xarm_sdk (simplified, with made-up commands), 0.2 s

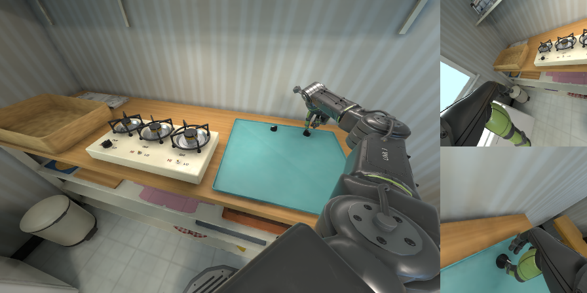R 381 -769 920, -1 0 -100, -22 -98 0, 25, tips 15 27 124, 23 68 125, 6 67 125, -10 40 66, -21 39 59. L 303 387 1289, 0 0 -100, -100 0 0, 96, tips 15 12 123, 21 -106 124, 4 -106 125, -13 -107 122, -28 -104 102. Base. Head -32 43. Camera 91 -44 1359, 62 -38 -68, -52 -85 0
right.set_servo_cartesian([380.8, -769.3, 920.1, 179.9, 0.5, -12.5])
right.set_gripper_position(224)
right.move_thumb(14.9, 27.3, 124.3)
right.move_index(23.4, 67.9, 125.1)
right.move_middle(6.5, 67.3, 124.9)
right.move_ring(-10.1, 40.3, 66.0)
right.move_little(-21.1, 38.9, 59.5)
left.set_servo_cartesian([303.1, 386.7, 1289.3, 180.0, 0.0, -90.0])
left.set_gripper_position(850)
left.move_thumb(15.0, 12.0, 123.1)
left.move_index(21.1, -105.6, 124.2)
left.move_middle(4.0, -106.2, 125.3)
left.move_ring(-12.6, -106.9, 121.5)
left.move_little(-28.1, -104.4, 102.2)
base.move(0.0, 0.0, 0.0)
head.move(-31.5, 43.0)

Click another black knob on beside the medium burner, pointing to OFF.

right.set_servo_cartesian([380.0, -768.8, 901.7, 179.5, 0.3, -11.5])
right.set_gripper_position(177)
right.move_thumb(15.4, 33.1, 123.2)
right.move_index(23.4, 65.2, 124.5)
right.move_middle(6.5, 64.7, 124.4)
right.move_ring(-10.0, 40.3, 64.5)
right.move_little(-21.2, 39.4, 58.4)
left.set_servo_cartesian([303.1, 386.6, 1289.4, 179.9, -0.1, -90.0])
